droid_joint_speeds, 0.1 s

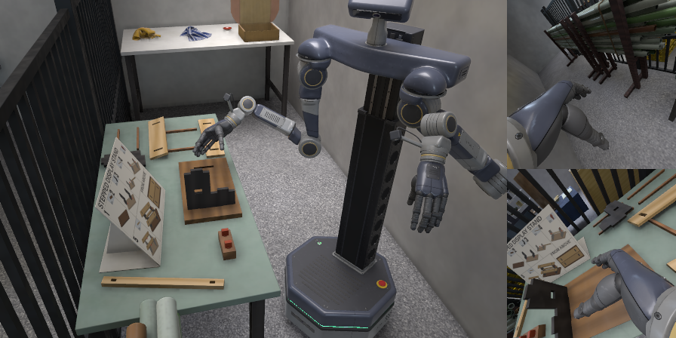R joints 44 0 7 116 40 -72 46, 438 -381 148, 73 54 -42, 45 -84 -30, 96, tips 15 -12 123, 21 103 125, 4 106 126, -13 107 122, -28 103 103. L joints 95 61 -62 134 50 -101 50, 355 383 252, 13 -3 -99, -82 -56 -9, 96, tips 15 12 123, 21 -106 124, 4 -106 125, -13 -107 122, -28 -104 102. Torso joints 566. Base. Camera 1214 687 916, -57 -61 -55, -73 68 0

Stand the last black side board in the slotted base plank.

[0.01, -0.02, 0.01, 0.04, 0.02, -0.01, -0.01, 0.00, 0.000, 0.000, 0.000, 0.000, 0.000, 0.000, 0.000, 0.000, 0.000, 0.000, 0.000, 0.000, 0.000, 0.000, 0.000, 0.05, -0.02, 0.02, 0.02, 0.03, 0.01, -0.03, 0.00, 0.000, 0.000, 0.000, 0.000, 0.000, 0.000, 0.000, 0.000, 0.000, 0.000, 0.000, 0.000, 0.000, 0.000, 0.000, 0.000, 0.157, -0.104, 0.02]
